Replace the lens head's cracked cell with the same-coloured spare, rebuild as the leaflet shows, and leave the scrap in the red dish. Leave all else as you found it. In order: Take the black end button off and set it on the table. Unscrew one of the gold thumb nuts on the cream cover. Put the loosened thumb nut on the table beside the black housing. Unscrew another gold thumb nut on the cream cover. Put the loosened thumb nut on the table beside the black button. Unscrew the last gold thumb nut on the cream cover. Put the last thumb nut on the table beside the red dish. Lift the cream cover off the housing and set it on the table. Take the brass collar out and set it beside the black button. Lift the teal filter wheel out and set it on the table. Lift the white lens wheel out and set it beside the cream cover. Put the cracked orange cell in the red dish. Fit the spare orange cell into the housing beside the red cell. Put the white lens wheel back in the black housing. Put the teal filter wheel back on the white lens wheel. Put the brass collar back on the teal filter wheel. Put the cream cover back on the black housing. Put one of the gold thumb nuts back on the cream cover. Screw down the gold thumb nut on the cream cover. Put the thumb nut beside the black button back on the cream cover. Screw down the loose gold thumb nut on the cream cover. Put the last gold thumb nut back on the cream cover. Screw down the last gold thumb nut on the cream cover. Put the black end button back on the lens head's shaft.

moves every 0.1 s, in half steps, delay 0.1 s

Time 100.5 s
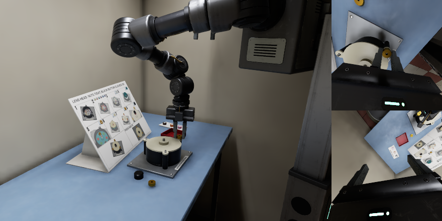C516 R546498547500600500425500433110e608399547 L518597481500600501600500492023e470498456

L500500500500374500500
L500500500500374500500e500504496
L500500500502374499500
L500500500502374499500
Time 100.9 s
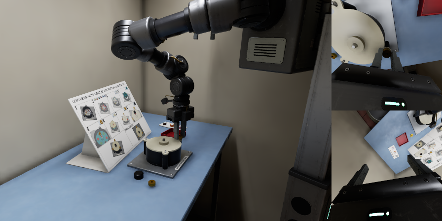C516 R546498547500600500425500433110e608399548 L518597481500600500562500579023e470500454

L500500500502374499500e500504496
L500500500500374500500
L500500500500374500500
L500500500502374499500
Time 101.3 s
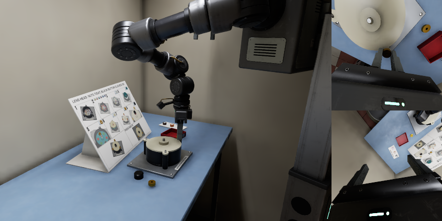C516 R546498547500600500425500433110e608399547 L518597481499600500479500598023e471501453

L500500500502374499500
L500500500502374499500e501506493
L500500500502374499500
L500500500502374499500
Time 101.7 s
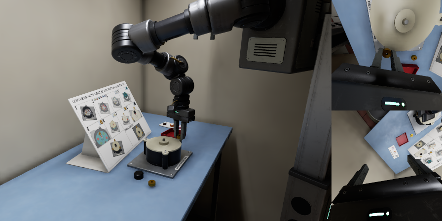C516 R546498547500600500425500433110e608399547 L518597481500600500412500547023e471503452

L500500500500374500500e500506496
L500500500500384500500
L500500500500424500500
L500500500500466500510
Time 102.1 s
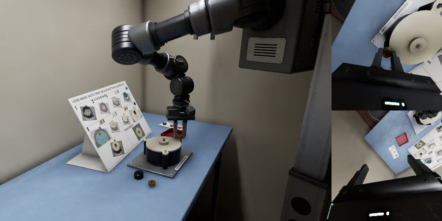C516 R546498547500600500425500433110e608399547 L518597481500600500403500478023e471504451

L500500500500494500509
L500500500500500500500
hold
L502500499500508500500
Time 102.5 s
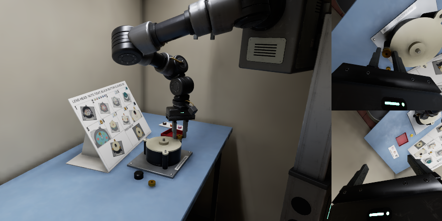C516 R546498547500600500425500433110e608399547 L518597481500600500404500471032e471504451

L502500499500548500500
L502500499500594500500e498492505
L500500500500620500500
L501498502500626500500
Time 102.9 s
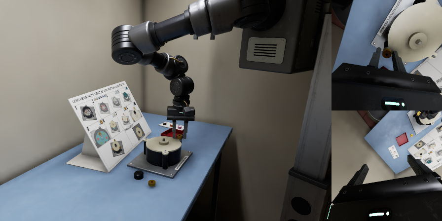C516 R546498547500600500425500433110e608399547 L518597481500600500401500512032e471504451

L500500500500626500500
L500500500500626500500e499490507
L500500500500626500500
L501498502501626502500
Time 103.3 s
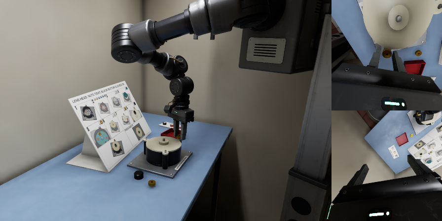C516 R546498547500600500425500433110e608399547 L518597481500600500446500584032e470503452

L500500500501626502500
L500500500500626500500e500488509
L500500500498626501500
L500498500498626501500
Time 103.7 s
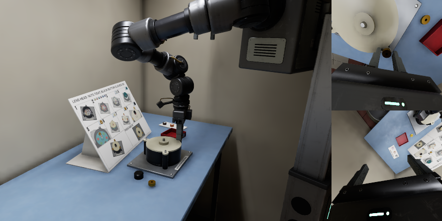C516 R546498547500600500425500433110e608399547 L518597481500600500541500591032e470500454

L500500500500626500500
L500500500500626500500
L500500500500624500500e499490507
L502500499500624500500
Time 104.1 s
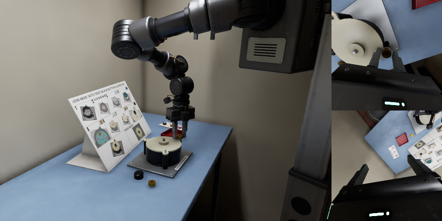C516 R546498547500600500425500433110e608399547 L518597481500600500593500538032e470500454

L500500500500624500500
L500500500500626500500
L500498500500626500500e499490507
L500500500500626500500
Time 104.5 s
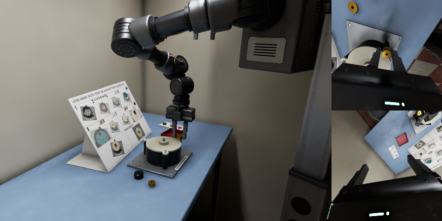C516 R546498547500600500425500433110e608399548 L518597481500600500588500453032e470498456

L500500500500626500500
L500500500500624500500e503490510
L500498500500626500500
L500498500500618500468
